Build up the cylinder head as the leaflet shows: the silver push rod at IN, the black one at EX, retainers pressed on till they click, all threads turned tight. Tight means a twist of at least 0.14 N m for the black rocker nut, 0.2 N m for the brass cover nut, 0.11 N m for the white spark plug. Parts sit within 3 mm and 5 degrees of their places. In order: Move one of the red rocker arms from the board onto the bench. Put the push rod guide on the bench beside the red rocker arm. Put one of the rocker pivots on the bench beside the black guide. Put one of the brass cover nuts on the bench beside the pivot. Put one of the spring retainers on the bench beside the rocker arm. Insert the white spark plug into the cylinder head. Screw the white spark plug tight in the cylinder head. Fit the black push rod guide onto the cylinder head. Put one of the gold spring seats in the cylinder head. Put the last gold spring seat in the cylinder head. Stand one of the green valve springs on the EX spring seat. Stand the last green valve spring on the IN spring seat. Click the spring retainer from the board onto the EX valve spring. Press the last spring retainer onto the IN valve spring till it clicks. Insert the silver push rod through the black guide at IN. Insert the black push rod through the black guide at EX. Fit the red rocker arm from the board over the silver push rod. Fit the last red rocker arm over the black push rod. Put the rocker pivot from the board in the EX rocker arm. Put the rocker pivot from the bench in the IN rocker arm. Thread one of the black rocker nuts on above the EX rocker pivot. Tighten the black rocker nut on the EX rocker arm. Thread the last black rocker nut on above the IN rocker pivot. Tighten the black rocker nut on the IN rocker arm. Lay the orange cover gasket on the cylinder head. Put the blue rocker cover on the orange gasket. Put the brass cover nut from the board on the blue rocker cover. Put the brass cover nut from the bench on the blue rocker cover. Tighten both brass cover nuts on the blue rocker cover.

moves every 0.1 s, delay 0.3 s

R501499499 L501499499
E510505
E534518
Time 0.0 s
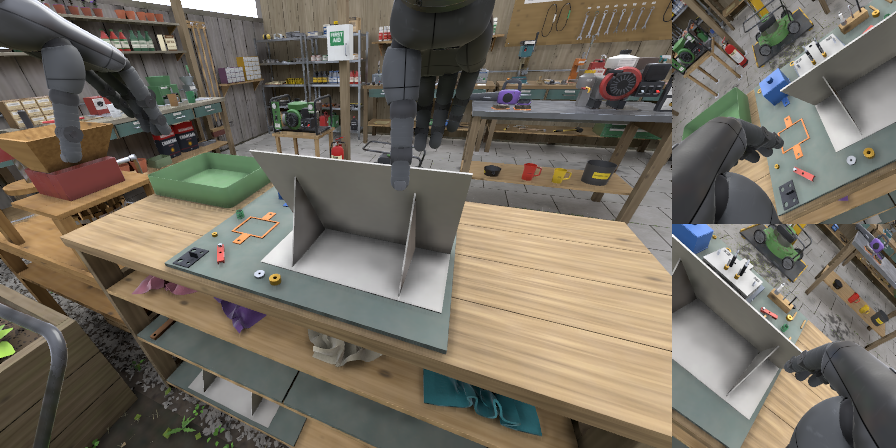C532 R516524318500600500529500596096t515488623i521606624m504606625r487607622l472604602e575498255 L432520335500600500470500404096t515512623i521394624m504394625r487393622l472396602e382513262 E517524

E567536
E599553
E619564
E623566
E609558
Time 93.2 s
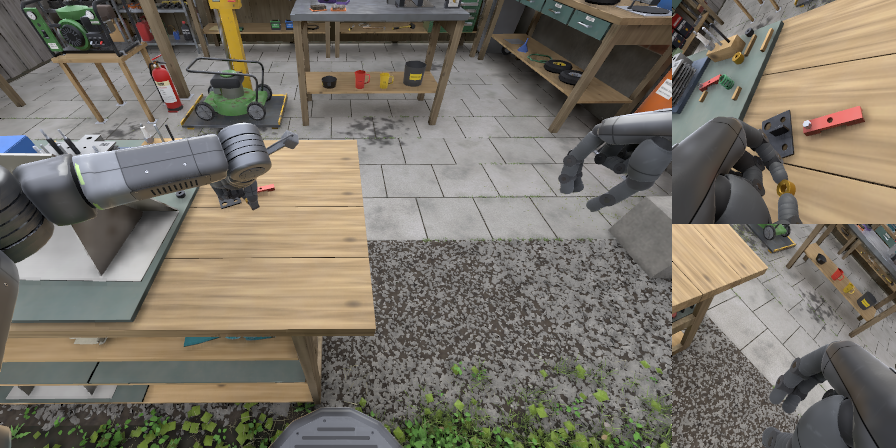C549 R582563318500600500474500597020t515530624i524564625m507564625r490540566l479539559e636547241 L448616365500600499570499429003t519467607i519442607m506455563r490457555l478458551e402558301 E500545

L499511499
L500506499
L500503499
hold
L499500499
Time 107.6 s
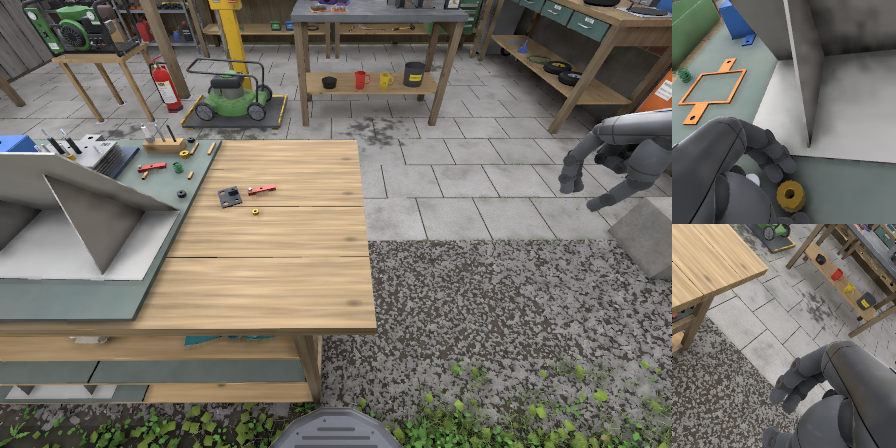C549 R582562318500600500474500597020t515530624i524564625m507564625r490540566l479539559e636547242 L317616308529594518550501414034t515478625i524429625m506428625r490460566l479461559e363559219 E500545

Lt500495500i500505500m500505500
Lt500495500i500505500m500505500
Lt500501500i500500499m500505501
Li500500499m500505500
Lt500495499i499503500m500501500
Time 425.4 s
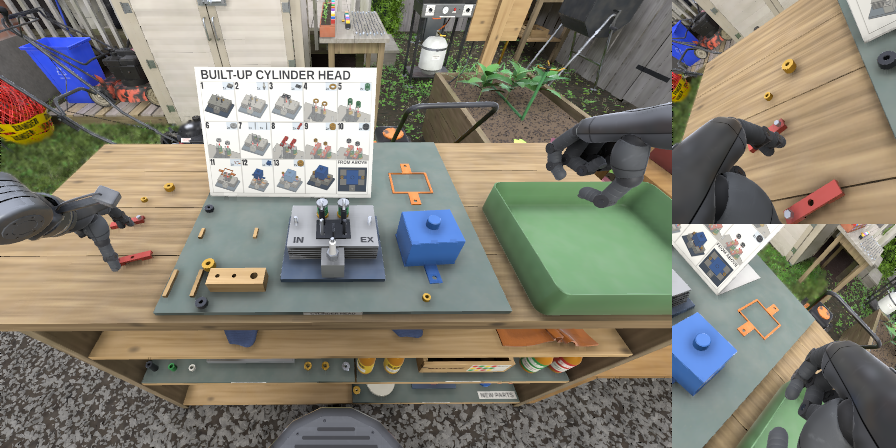C547 R580563324501600500474500597016t518525606i517568608m506543574r490540566l478539559e635543251 L389609337500600500533500406096t515513623i524395625m506394625r490460566l478461559e362555249 E500545

Lt500489500m500512500
Li500507499m500512500
Li500511500m500512500
Lt499497498i500512500m500512500
Lt499491500i500512500m500512500
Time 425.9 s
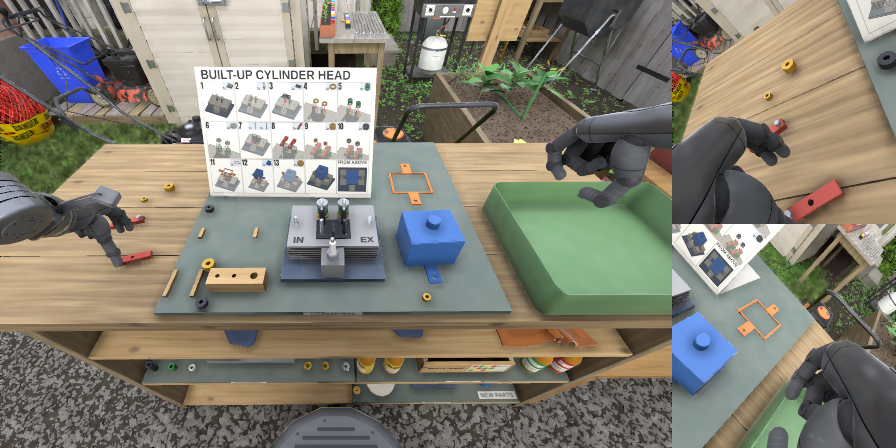C547 R580563324501600500474500597016t518525606i517568608m506543574r490540566l478539559e635543251 L389609337500600500533500406073t516498627i524409625m506410626r490460566l478461559e362555249 E500545

Lt500488500i500512500m500512500
Lt500488500i500511500m500506500
Lt500489500i500506500m500505500
Lt500489500i500503500
Lt500499499i500502499m500504499
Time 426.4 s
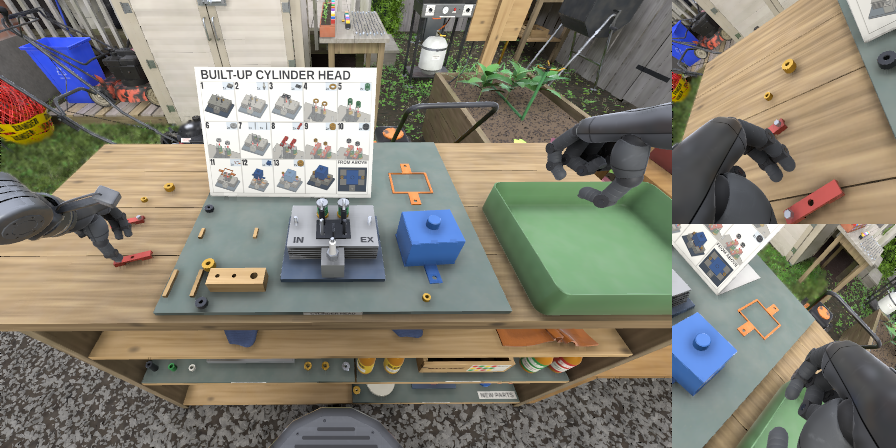C547 R580563324501600500474500597016t518525606i517568608m506543574r490540566l478539559e635543251 L389609337500600500533500406040t515485624i524429626m506430626r490460566l478461559e362555249 E500545

Lt500494499i499505499m500505499r500500498l501499498
Lt499500500i499500500m501500500r500500501l501500500
Lt500494500i500501500m500501500r500499500
Lt500500501i501497500m500497500r500500501l500500501
Lt500499500i501498500m500498500
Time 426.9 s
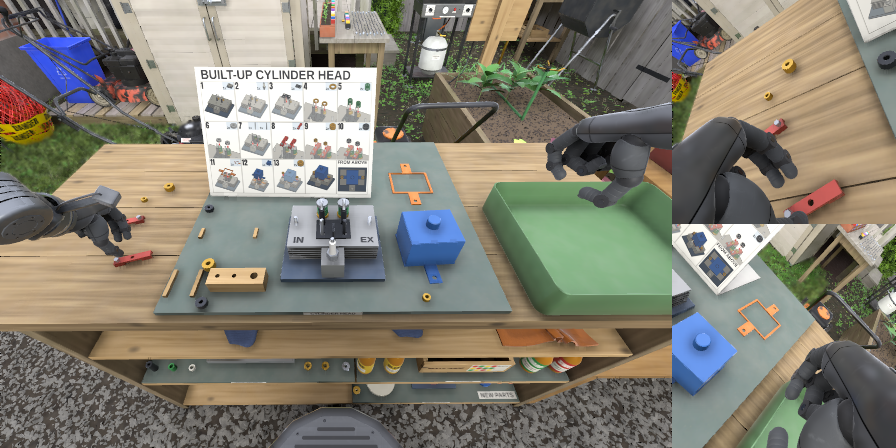C547 R580563324501600500474500597016t518525606i517568608m506543574r490540566l478539559e635543251 L389609337500600500533500406026t515476624i523435625m506435625r490460565l479461558e362555249 E500545

hold
L498501501
hold
L498500502
hold
hold
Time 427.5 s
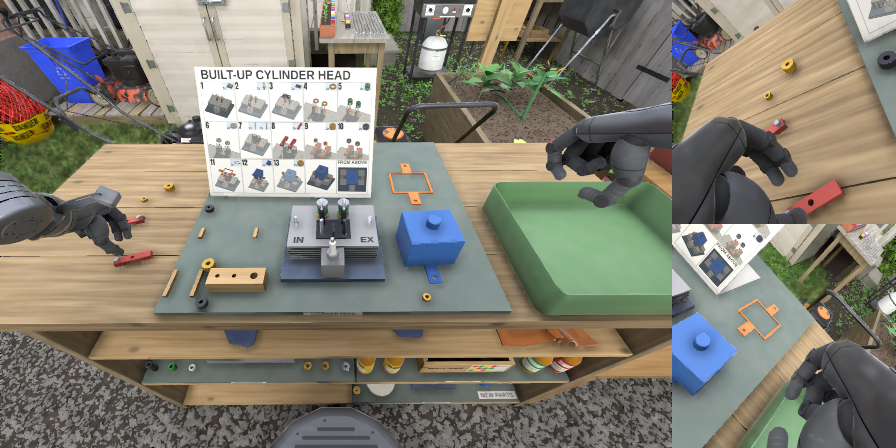C547 R580563324501600500474500597016t518525606i517568608m506543574r490540566l478539559e635543251 L389609337500600500533500406027t515474624i524432625m506432625r490460566l479461559e362555249 E500545

L498501502
hold
hold
L498501501
hold
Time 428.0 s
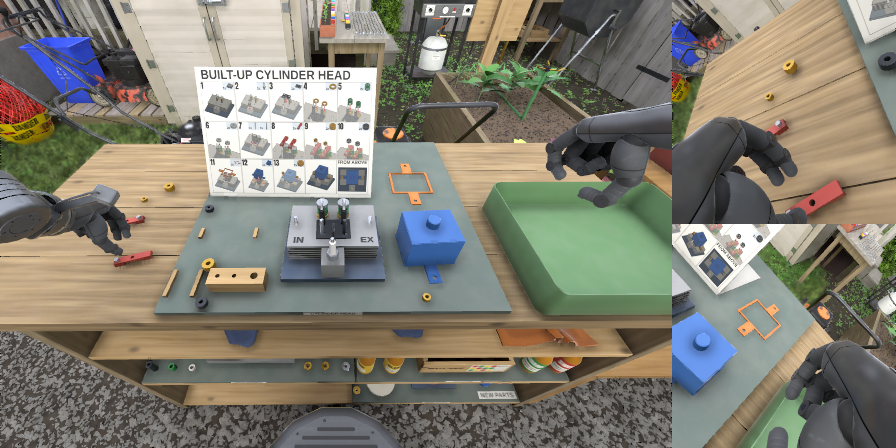C547 R580563324501600500474500597016t518525606i517568608m506543574r490540566l478539559e635543251 L389608337500600500533500406027t515474624i524432625m506432625r490460566l479461559e362555249 E500545

L499500502
hold
L498501502
L498501502
hold
L498502502
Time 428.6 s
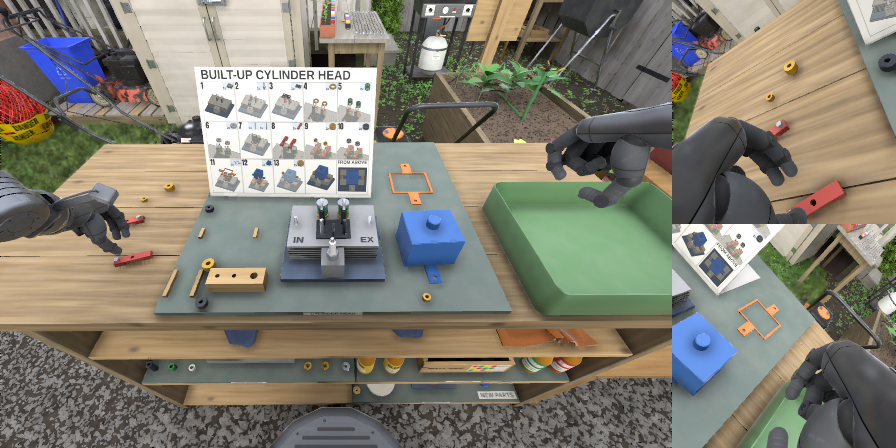C547 R580563324501600500474500597016t518525606i517568608m506543574r490540566l478539559e635543251 L389608337500600500533500406027t515474624i524432625m506432625r490460566l479461559e362555249 E500545

L498504502
L498509502
L498514502
L498515501
L499513501
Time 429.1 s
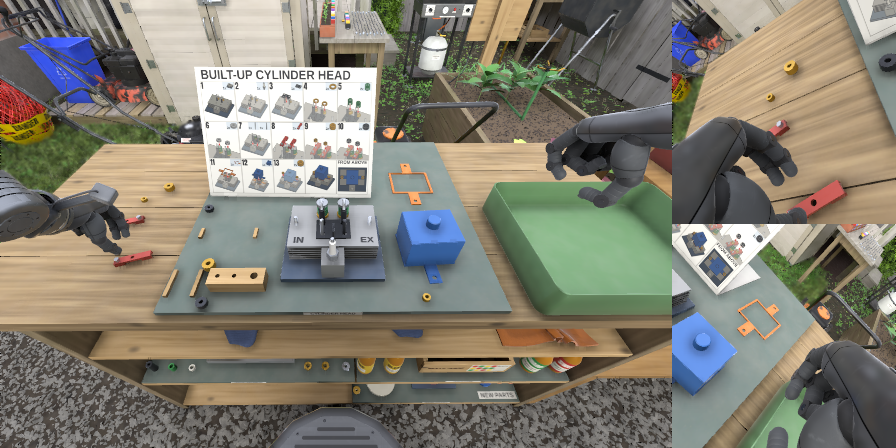C547 R580563324501600500474500597016t518525606i517568608m506543574r490540566l478539559e635543251 L389609337500600500533500406027t515474624i524432625m506432625r490460566l479461559e362555249 E500545

L499508502
L499505502
hold
hold
hold
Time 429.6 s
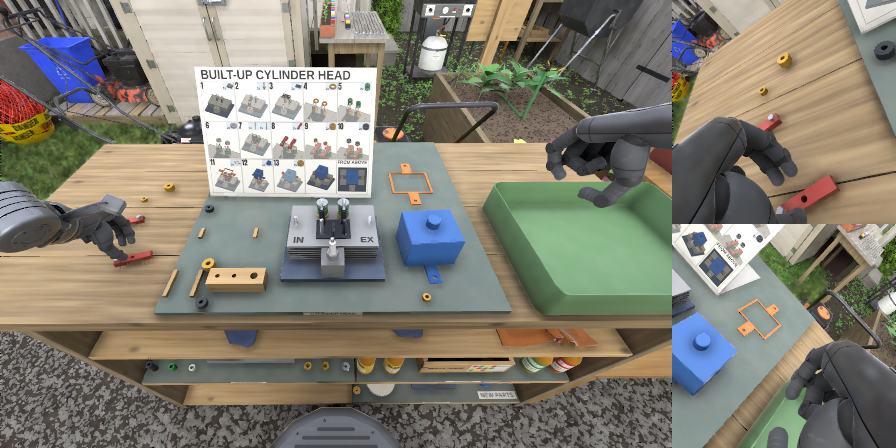C547 R580563324501600500474500597016t518525606i517568608m506543574r490540566l478539559e635543251 L389613337500600500533500406027t515474624i524432625m506432625r490460566l479461559e362556249 E500545

hold
hold
L497502502
hold
hold
L498502502
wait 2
L498506502
L498511502
L498516502
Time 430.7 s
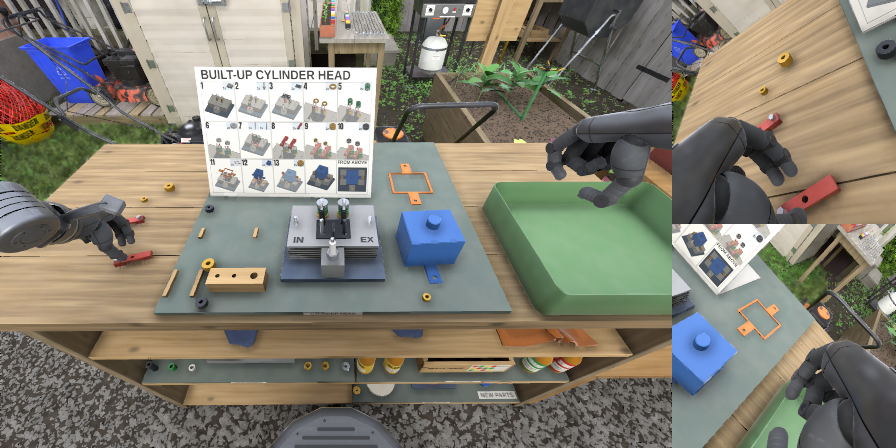C547 R580563324501600500474500597016t518525606i517568608m506543574r490540566l478539559e635543251 L389613337500600500533500406027t515474624i524432625m506432625r490460566l479461559e362556249 E500545

L498517502
L499515502
L499510502
L498506502
hold
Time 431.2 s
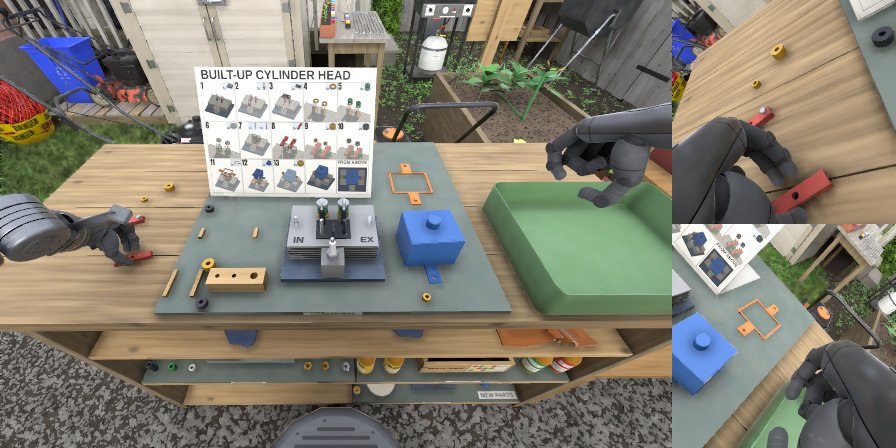C547 R580563324501600500474500597016t518525606i517568608m506543574r490540566l478539559e635543251 L389619337500600500533500406027t515474624i524432625m506432625r490460566l479461559e362556250 E500545

hold
Lt500498500i500502500m500502500
Lt500495500i500504500m500504500
Lm500505500
Lt500496500i500504500m500505500
Lt500496500i500504500m500505500
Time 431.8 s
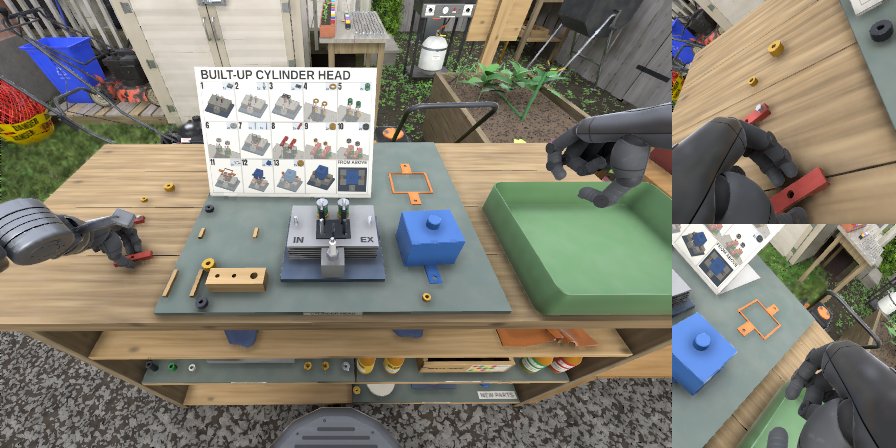C547 R580563324501600500474500597016t518525606i517568608m506543574r490540566l478539559e635543251 L389621337500600500533500406025t515473624i524433625m506433625r490460566l479461559e362557250 E500545

Li500504500m500505500
Lt500496500i500504500m500505500
Lt500501500i500504500m500499500
Lt500496499i499501500m500502499
Lt501488497i499503499m499505498r500500498l500500498
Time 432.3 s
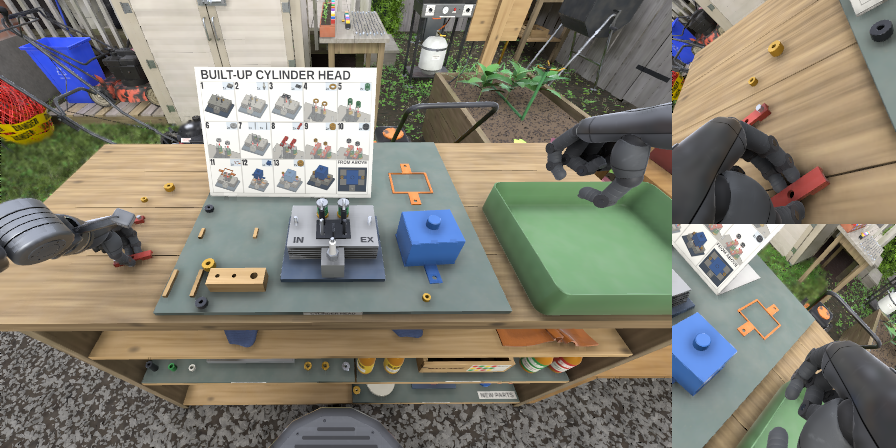C547 R580563324501600500474500597016t518525606i517568608m506543574r490540566l478539559e635543251 L389620337500600500533500406013t515468625i524439625m507440626r490460566l479461559e362557250 E500545

Lt502482494i499505497m499508496r500500497
Lt502482494i499507497m499508496r500500497l501500497
Li499509497m500509496r500500497
L499501502r500500497l501499498
L499500502r500500497l501500498
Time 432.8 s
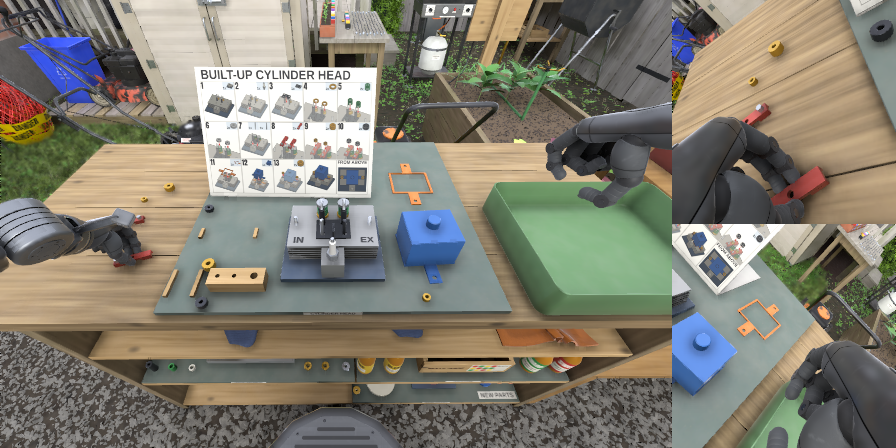C547 R580563324501600500474500597016t518525606i517568608m506543574r490540566l478539559e635543251 L389621337500600500533500406011t515466624i524440625m506441625r490460563l479461557e362557250 E500545

Lr500500497l500500498
hold
Lr500499497l500500498
hold
hold
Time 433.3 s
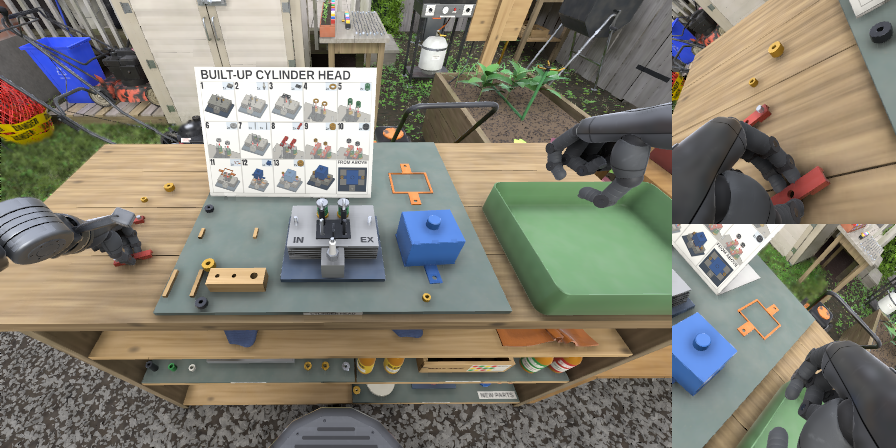C547 R580563324501600500474500597016t518525606i517568608m506543574r490540566l478539559e635543251 L389620337500600500533500406011t515466624i524440625m507441625r490460559l479460554e362557250 E500545

L498499501r499499499l500499499
L498494501
L500485502500499500500
L503478502499498500500r500499499l500499499
L513474503499495500500
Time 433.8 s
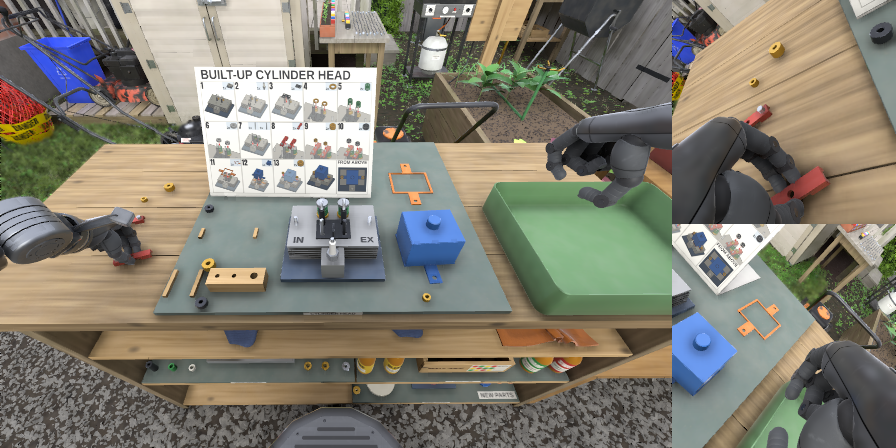C547 R580563324501600500474500597016t518525606i517568608m506543574r490540566l478539559e635543251 L389619337500600500533500406011t515466624i524440625m507441625r490459557l479460552e362556250 E500545

L525475505500491500500
L538477507500486500500e502491516
L547482507499482500500
L554483508499480500500
L555486507499480500500
